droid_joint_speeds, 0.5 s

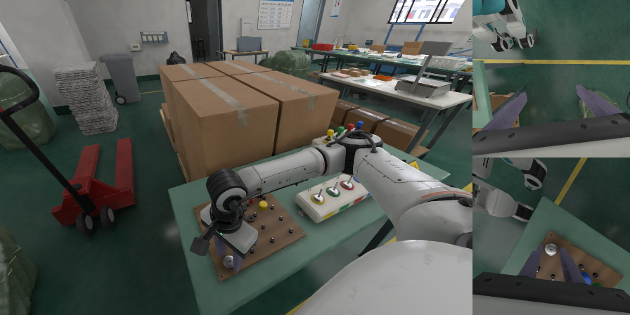R joints 71 48 -86 126 -106 89 -27, 343 -170 24, 0 0 -100, 97 26 0, 44. L joints 141 60 -124 101 -65 97 -144, 417 341 281, 0 0 -100, 0 100 0, 128. Torso joints 350. Base. Camera 142 -50 526, 66 -46 -59, -58 -82 0

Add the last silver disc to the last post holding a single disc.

[-0.02, 0.00, -0.01, -0.01, -0.02, -0.02, 0.00, 0.77, 0.00, 0.00, 0.00, 0.00, 0.00, 0.00, 0.00, 0.00, 0.000, 0.000, 0.000, 0.000]
